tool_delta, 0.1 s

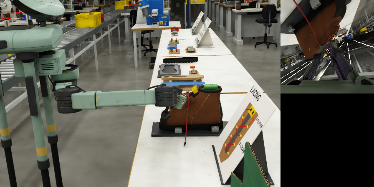R 147 472 1435, 33 35 88, -81 -37 45, 16. Base. Camera 647, -1 29 96, 100 5 0

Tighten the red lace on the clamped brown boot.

R496507478501502493508 B500500500
